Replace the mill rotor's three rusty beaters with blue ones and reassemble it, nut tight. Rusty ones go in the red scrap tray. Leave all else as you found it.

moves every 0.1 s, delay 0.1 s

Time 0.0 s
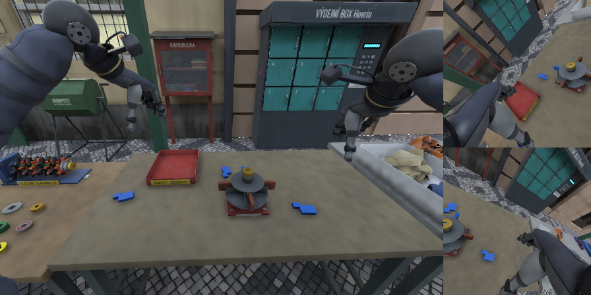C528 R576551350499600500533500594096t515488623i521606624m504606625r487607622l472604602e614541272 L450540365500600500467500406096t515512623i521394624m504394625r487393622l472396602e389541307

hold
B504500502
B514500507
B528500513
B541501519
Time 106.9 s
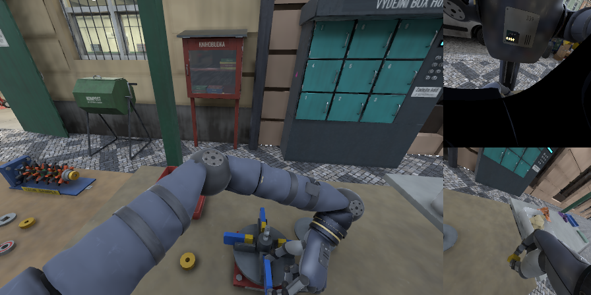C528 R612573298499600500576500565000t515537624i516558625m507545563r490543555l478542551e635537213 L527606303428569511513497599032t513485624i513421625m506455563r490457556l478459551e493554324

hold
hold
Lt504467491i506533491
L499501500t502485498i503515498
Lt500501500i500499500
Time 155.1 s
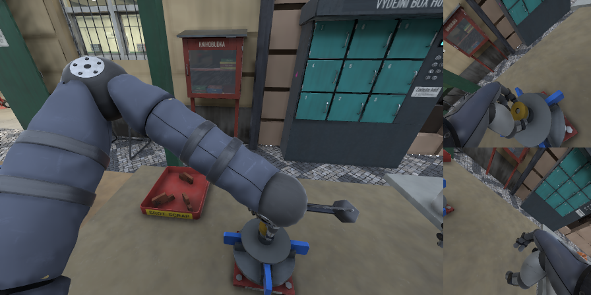C528 R612583298500600500517500599052t515513624i524580626m507580625r490540566l479539559e636553200 L529594323500600500481500402020t516477624i514428625m506456566r490460559l479460553e454513322

L500500499500521500500e480504503
L499499499500521500500m500499498r499499499l500499499
L500499499500521500500
L500500499500522500500t499461484r499499499
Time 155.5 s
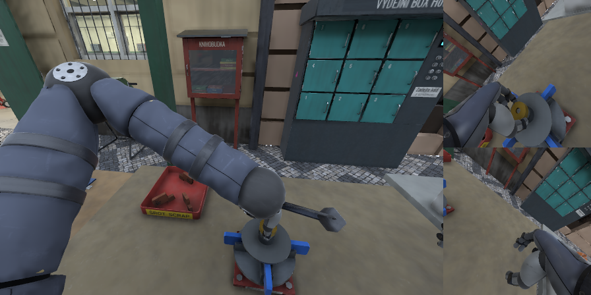C528 R612583298500600500517500599052t515513624i524580626m507580625r490540566l479539559e636553200 L528594323499600500453499412020t519477624i514428625m507456563r490459557l479460552e446515324

L500500499500522499500
L500499499500522499500
L501499499500522500500t497461484r500498499l500499499e482507501
L501500499500520500500
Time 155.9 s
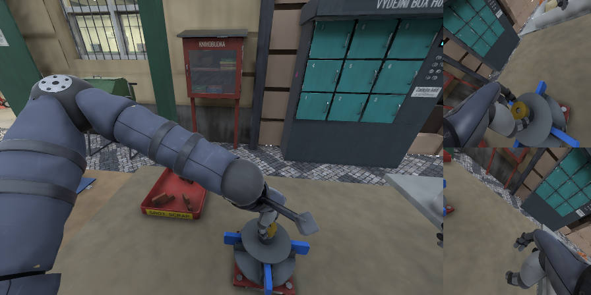C528 R612583298500600500517500599052t515513624i524580626m507580625r490540566l479539559e636553200 L529594323500600500428500431020t521477624i514428625m507455563r490458556l478459551e437519325

L499499501500514500500
L498500502500510499500
L498500502500508499500t495463484i508542480
L498500502500507500500
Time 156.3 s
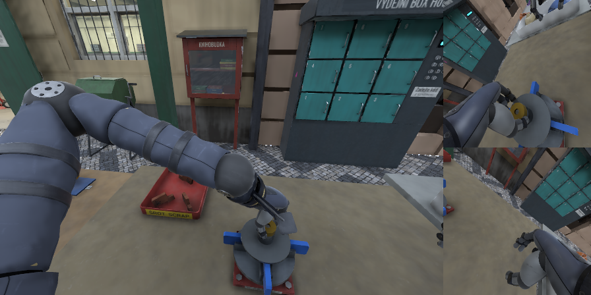C528 R612583298500600500517500599052t515513624i524580626m507580625r490540566l479539559e636553201 L529594322501600500415501448018t522475624i514429625m507455563r490457555l478458550e431522326

L499500502500507501500t492463484i508543480
L498499502500508501500
L498500502500514500500e492503500
L497500506500516500500
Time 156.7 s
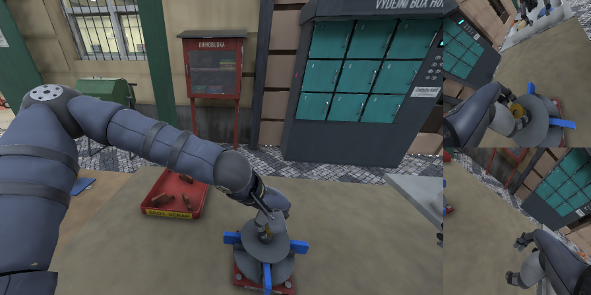C527 R612583298500600500517500599052t515513624i524580626m507580625r490540566l479539559e636553201 L529594322500600500409500458015t520473623i516431625m507455563r490457555l478458550e430523327

L496500508500510500500t492466485i505539481
hold
Lt499468486i504534483
L495500513
